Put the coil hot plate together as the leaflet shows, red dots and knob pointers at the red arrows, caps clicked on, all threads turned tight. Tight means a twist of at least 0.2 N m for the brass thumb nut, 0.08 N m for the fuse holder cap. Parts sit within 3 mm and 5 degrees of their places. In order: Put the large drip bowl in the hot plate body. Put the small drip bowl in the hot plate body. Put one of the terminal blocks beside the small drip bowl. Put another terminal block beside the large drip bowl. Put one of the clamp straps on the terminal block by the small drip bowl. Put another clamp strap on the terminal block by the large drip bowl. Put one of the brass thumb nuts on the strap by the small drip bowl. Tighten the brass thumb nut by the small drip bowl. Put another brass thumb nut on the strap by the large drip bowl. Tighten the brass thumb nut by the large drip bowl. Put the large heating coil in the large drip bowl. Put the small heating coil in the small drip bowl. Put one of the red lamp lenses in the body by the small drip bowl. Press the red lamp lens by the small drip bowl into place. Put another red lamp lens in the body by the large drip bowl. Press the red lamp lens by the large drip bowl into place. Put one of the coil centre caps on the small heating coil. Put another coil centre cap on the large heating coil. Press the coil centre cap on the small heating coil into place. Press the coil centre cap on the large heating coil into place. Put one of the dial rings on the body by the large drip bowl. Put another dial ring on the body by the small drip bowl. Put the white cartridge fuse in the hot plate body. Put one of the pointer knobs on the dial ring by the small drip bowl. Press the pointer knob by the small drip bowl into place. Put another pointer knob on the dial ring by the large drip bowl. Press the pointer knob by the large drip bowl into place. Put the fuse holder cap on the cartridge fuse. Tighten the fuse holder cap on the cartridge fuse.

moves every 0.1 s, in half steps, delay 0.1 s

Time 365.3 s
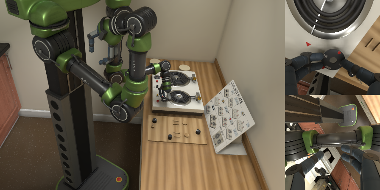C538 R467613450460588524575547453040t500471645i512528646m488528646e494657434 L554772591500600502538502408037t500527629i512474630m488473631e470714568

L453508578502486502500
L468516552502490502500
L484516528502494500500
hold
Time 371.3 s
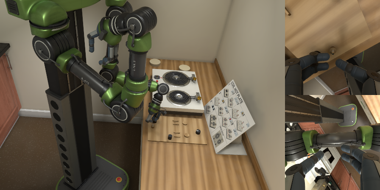C538 R467613450460588524575547453040t500471645i512528646m488528646e494657434 L534783544500600500434500425013t500515629i512486631m488486631e463714575

L500512500
L498524500
L498532500
L498534500
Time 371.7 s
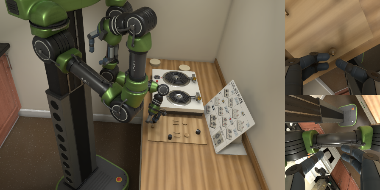C538 R467613450460588524575547453040t500471645i512528646m488528646e494657434 L535786544500600500434500425013t500515629i512486631m488486631e463714575

L498530500
L498522500
L498514502
L498508502
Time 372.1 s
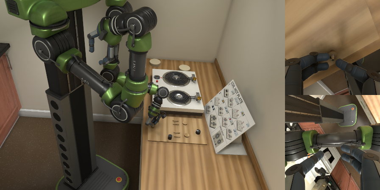C538 R467613450460588524575547453040t500471645i512528646m488528646e494657434 L535790544500600500434500425013t500515629i512486631m488486631e464714575

hold
hold
L498500500
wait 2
Lt500495500i500505500m500505500
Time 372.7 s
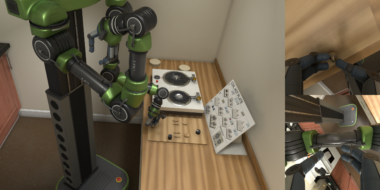C538 R467613450460588524575547453040t500471645i512528646m488528646e494657434 L535791544500600500434500425013t500515629i512486631m488486631e464714575

hold
Lt500495500i500505500m500505500
Lt500495500i500505500m500505500
Lt500495500i500505500m500505500
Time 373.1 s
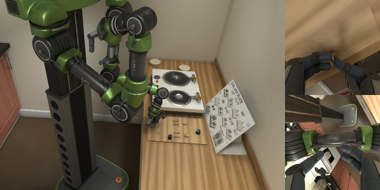C538 R467613450460588524575547453040t500471645i512528646m488528646e494657434 L535791544500600500434500425002t500510629i512491631m488491631e464714575

Lt500500499i500501499m500501499
Lt500500499i500502498m500500499
hold
L498498502t500497499i500503499m500502500
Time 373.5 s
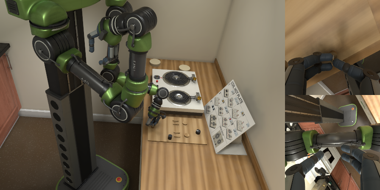C538 R467613450460588524575547453040t500471645i512528646m488528646e494657434 L535791544500600500434500425000t500509629i512492631m488493630e464714575

L498494502
L498486502
L498478500i500504498
L498462506500498500500
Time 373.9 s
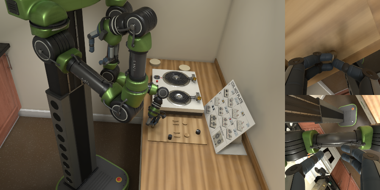C538 R467613450460588524575547453040t500471645i512528646m488528646e494657434 L535789544500600500434500425000t500508629i512491631m488495630e464714575

L500440514500494498500
L502424546500476498500
L509416590502450498500
L513424634502424498500
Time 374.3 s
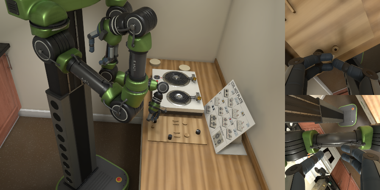C538 R467613450460588524575547453040t500471645i512528646m488528646e494657434 L535779550501600500443501418000t500508629i512492631m488495630e460713574

L517438664504404500500
L520454680506392500500
L520464688508386500500
L522470690508386500500
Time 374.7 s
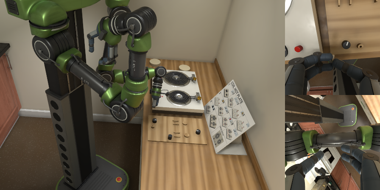C538 R467613450460588524575547453040t500471645i512528646m488528646e494657434 L538771572500600501486502401000t500508629i512492631m488495630e457712567

L522472692508390502500
L520472692508398502500
L520472690508408504500
L518476680508420504500
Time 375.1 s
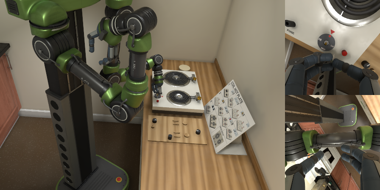C538 R467613450460588524575547453040t500471645i512528646m488528646e494657434 L542766606497600504549505413000t500508629i512492631m488495630e468714564

L517482662506436504500
L513494630504452502500
L509508592504468502500
L504516554
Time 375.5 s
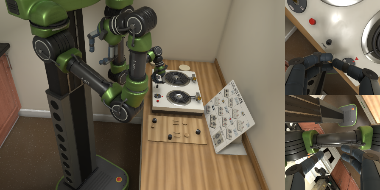C538 R467613450460588524575547453040t500471645i512528646m488528646e494657434 L544764626494600505571508430000t500508629i512492631m488495630e477715571

L502512526502492500500
hold
L498500502
hold
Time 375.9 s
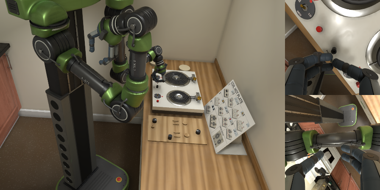C538 R467613450460588524575547453040t500471645i512528646m488528646e494657434 L545766631493600505575509434000t500508629i512492631m488495630e480715574

hold
L498510498508498500500
L498520498514498500500
L498526498514500500500
L498524498510500498500
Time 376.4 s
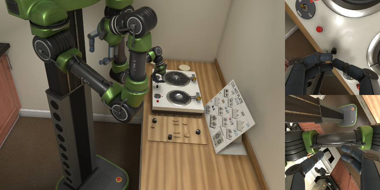C538 R467613450460588524575547453040t500471645i512528646m488528646e494657434 L545768631493599509575511435000t500508629i512492631m488495630e478715573

L496520500
L496516500
L498514500
L498516500
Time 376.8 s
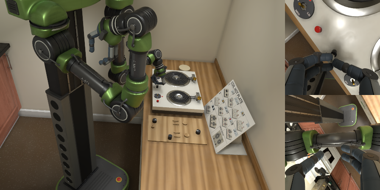C538 R467613450460588524575547453040t500471645i512528646m488528646e494657434 L545772631494599512575513435000t500508629i512492631m488495630e477715572

L498518500
L498518500
L498514500
L498508500
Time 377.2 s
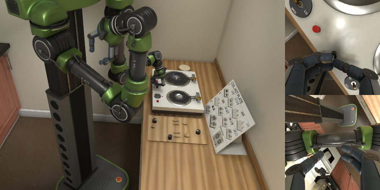C538 R467613450460588524575547453040t500471645i512528646m488528646e494657434 L545774631494599512575513435000t500508629i512492631m488495630e477715572

L498504500
hold
hold
hold
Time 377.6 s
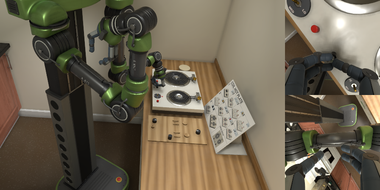C538 R467613450460588524575547453040t500471645i512528646m488528646e494657434 L545775631494599512575513435000t500507629i512492631m488495630e477715572

hold
Lt500499500i500502499
Lt500500501i500501500
Lt500502500i500498500m500498500
Lt500503500i500497500m500497500
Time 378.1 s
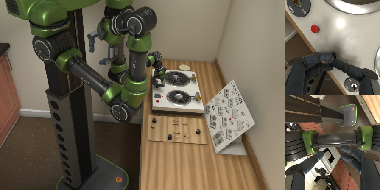C538 R467613450460588524575547453040t500471645i512528646m488528646e494657434 L545775631494599512575513435000t500508629i512491632m488495630e477715572

Lt500505500i500496499m500495500
Lt500507500i500495499m500493500
Lt500507501i500497499m500494500
hold
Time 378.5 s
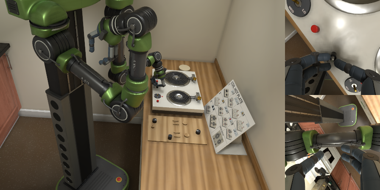C538 R467613450460588524575547453040t500471645i512528646m488528646e494657434 L545776631494599512575513435009t500513629i512487631m488489630e477715572

Lt500501500
hold
L498496500t500499500
L498492500
L498486500
L498484500
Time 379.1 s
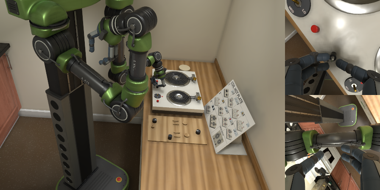C538 R467613450460588524575547453040t500471645i512528646m488528646e494657434 L545775631494599512575513435012t500515629i512486630m488487630e477715572

L498480500
L498478500
L498480500
L498482500
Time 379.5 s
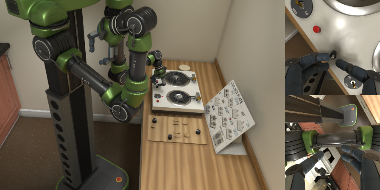C538 R467613450460588524575547453040t500471645i512528646m488528646e494657434 L545773631494599512575513435012t500515629i512486630m488487630e477715571

hold
hold
hold
hold
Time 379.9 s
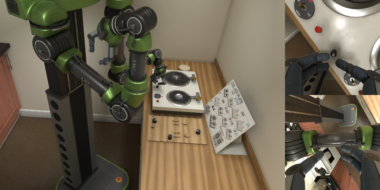C538 R467613450460588524575547453040t500471645i512528646m488528646e494657434 L545771631494599512575513435012t500515629i512486630m488487630e477715572

Lm500499501
Lt500507507i500493507m500493507
Lt500526517i500475516m500474516
Lt500546517i500460517m500459517
Lt500547509i500454509m500454509
Lm500468501
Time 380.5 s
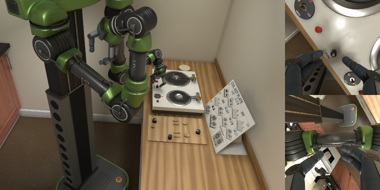C538 R467613450460588524575547453040t500471645i512528646m488528646e494657434 L545770631494599512575513435078t500549648i512455648m488454649e477715572

Lt500518497i500479497m500479497
hold
hold
L502482492500504500500t500497500i500503500m500504500
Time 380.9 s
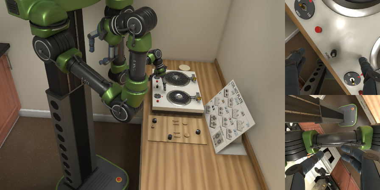C538 R467613450460588524575547453040t500471645i512528646m488528646e494657434 L545770631494599512575513435126t500574646i512427647m488427647e477715572

L512466478500508500500t500488500i500512500m500512500
L532456446500518500500m500511500
L553458414498528498500t500490499i500510499m500510499
L573470383496536498500t500490499i500511499m500510499
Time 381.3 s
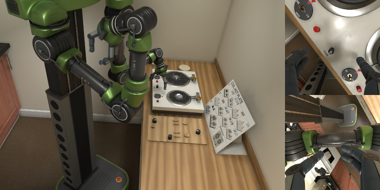C538 R467613450460588524575547453040t500471645i512528646m488528646e494657434 L548766626494599513572513431108t500563646i512438647m488438647e477715571

L585482365494542498500t500489500i500511500m500511500
L591490355494542498500t500488500i500512500m500512500
L593496353492542498500t500488500i500513500m500512500
L595498351492540498500t500489500i500512500m500512500
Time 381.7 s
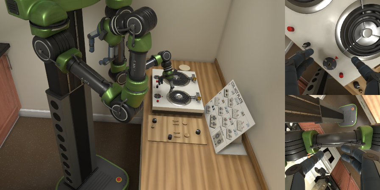C538 R467613450460588524575547453040t500471645i512528646m488528646e494657434 L560763609497599512557511419085t500552646i512450647m488450647e478715572

L595500351490536500500t500488500i500512500m500512500
L595498349490534500500t500488500i500512500m500512500
L595498349490530500500t500488500i500512500m500512500
L595500349490528498500t500498500i500501500m500501500
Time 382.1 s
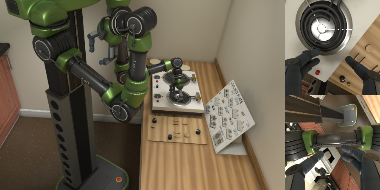C538 R467613450460588524575547453040t500471645i512528646m488528646e494657434 L577763582499600508537508408052t500535646i512467647m488466647e489714574

L597500351492524498500t500496499i500503499m500503499
L595506351492522500500t500498500i500501500m500501500
L595514351492520500500t500495500i500504500m500504500
L591530357492518500500t500497500
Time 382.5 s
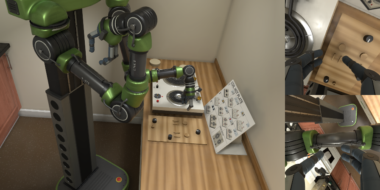C538 R467613450460588524575547453040t500471645i512528646m488528646e494657434 L591763562500600505526505403045t500531645i512470646m488469646e500712573

L583548367492516500500t500499500i500500501m500501500
L567564393494512498500t500496499i500502500m500503500
L549576422496510498500t500499500m500502500
L528572454t500497499i500503499
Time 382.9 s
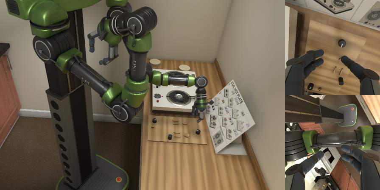C538 R467613450460588524575547453040t500471645i512528646m488528646e494657434 L604770540499600501516501401039t500528645i512472647m488472646e516707567

L514560478t500500501i500501500
L504538492
hold
hold
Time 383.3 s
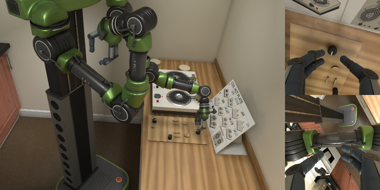C538 R467613450460588524575547453040t500471645i512528646m488528646e494657434 L609781534500600500514501401036t500527646i512474646m488474646e523703565

hold
hold
L498512500
L498526502
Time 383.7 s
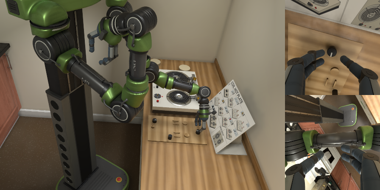C538 R467613450460588524575547453040t500471645i512528646m488528646e494657434 L609781534500600500514500401036t500527646i512474647m488474646e523703565

L498538502
L498540502500498500500
L500534500
L498526500
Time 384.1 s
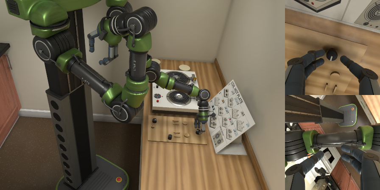C538 R467613450460588524575547453040t500471645i512528646m488528646e494657434 L609788534500600500515500401036t500527646i512474647m488474646e526701564

L498516500
L496508500
L498502500
hold
